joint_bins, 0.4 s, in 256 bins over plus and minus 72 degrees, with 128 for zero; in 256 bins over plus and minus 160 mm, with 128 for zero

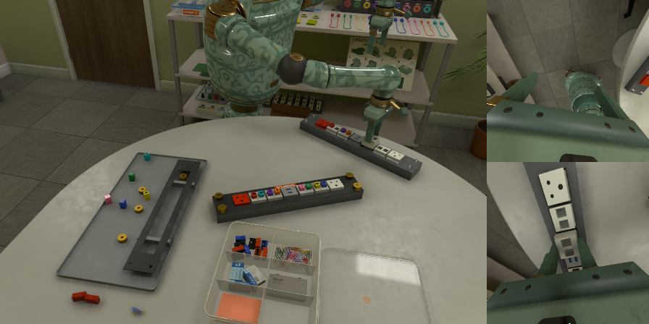R joints 87 9 -83 55 -137 104 18, 618 -82 72, 0 0 -100, -9 -100 0, 36. L joints 106 65 -83 120 139 -122 97, 435 293 234, 0 0 -100, 0 -100 0, 110. Torso joints 255. Base. Camera 940 -1181 763, -50 62 -61, 78 63 1

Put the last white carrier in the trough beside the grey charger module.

127 128 128 127 128 127 128 60 128 128 128 128 128 128 128 255 128 128 128 128
